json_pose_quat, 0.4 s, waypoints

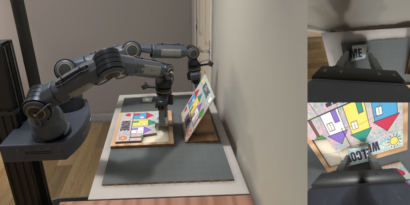R 531 -37 63, -5 2 -100, 24 97 0, 59. L 729 302 48, 15 -2 -99, -16 -99 0, 60. Base. Camera 536 -1329 697, -3 92 -39, 100 1 -6
{"right": {"position": [0.531, -0.037, 0.063], "rotation": [0.027, -0.120, -0.992, -0.004], "gripper": 0.059}, "left": {"position": [0.729, 0.302, 0.048], "rotation": [0.005, 0.994, -0.078, 0.074], "gripper": 0.060}, "base": [0.000, 0.000, 0.000]}

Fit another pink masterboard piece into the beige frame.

{"right": {"position": [0.529, -0.032, 0.059], "rotation": [0.025, -0.093, -0.995, -0.005], "gripper": 0.056}}
